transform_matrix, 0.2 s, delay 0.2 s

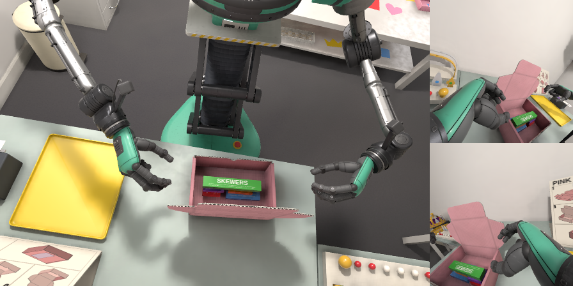R 481 -142 926, 12 82 -56, 98 -1 20, 50, tips 15 14 124, 24 79 125, 6 79 126, -10 40 66, -21 40 59. L 465 232 919, -4 -91 -40, -98 12 -18, 26, tips 15 -26 125, 21 -68 125, 4 -67 126, -12 -67 121, -27 -70 109. Base. Camera 680 -75 1524, -43 7 -90, -6 99 10
right matrix: -0.161 0.979 0.123 0.481 0.574 -0.008 0.819 -0.142 0.803 0.202 -0.561 0.926; gripper: 0.050; thumb: 0.015 0.014 0.124; index: 0.024 0.079 0.125; middle: 0.006 0.079 0.126; ring: -0.010 0.040 0.066; little: -0.021 0.040 0.059
left matrix: -0.207 -0.978 -0.036 0.465 -0.387 0.116 -0.915 0.232 0.898 -0.176 -0.402 0.919; gripper: 0.026; thumb: 0.015 -0.026 0.125; index: 0.021 -0.068 0.125; middle: 0.004 -0.067 0.126; ring: -0.012 -0.067 0.121; little: -0.027 -0.070 0.109
base: 0.000 0.000 0.000

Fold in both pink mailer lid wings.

right matrix: -0.077 0.994 0.079 0.486 0.315 -0.051 0.948 -0.141 0.946 0.098 -0.309 0.934; little: -0.021 0.039 0.058
left matrix: -0.097 -0.995 0.019 0.473 -0.232 0.004 -0.973 0.220 0.968 -0.099 -0.231 0.931; thumb: 0.015 -0.027 0.124; index: 0.021 -0.067 0.126; middle: 0.004 -0.068 0.126; little: -0.027 -0.071 0.109
